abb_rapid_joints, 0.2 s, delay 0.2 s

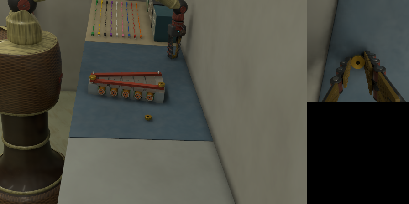R joints -24 61 15 43 1 61 -92, 771 334 24, -1 1 -100, -90 -44 0, 27. Torso joints 280. Base. Camera 657 -1738 935, 1 86 -51, 99 4 10
MoveAbsJ [-24.0,61.5,14.7,42.7,0.6,61.0,-92.1], vmax, fine, tool0;
g_MoveTo 27.2;
Set_torso [279.9];
Set_base [0.0,0.0,0.0];

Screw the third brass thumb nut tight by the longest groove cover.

MoveAbsJ [-24.0,57.9,14.2,44.3,0.4,63.3,-92.7], vmax, fine, tool0;
g_MoveTo 19.3;
Set_base [0.0,0.2,0.0];
